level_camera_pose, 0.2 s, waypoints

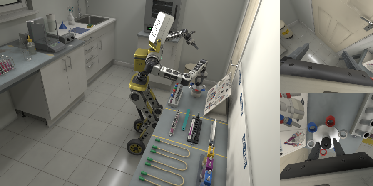R 604 976 1711, 0 100 0, -100 0 -8, 42. L 639 792 2187, 69 71 14, 19 0 -98, 110. Base. Camera 1886, 3 55 84, 100 -6 0
R651744678500600500400500492042 L660698797569571514519500402110 B500500500

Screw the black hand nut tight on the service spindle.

R651744678500600500415500447042
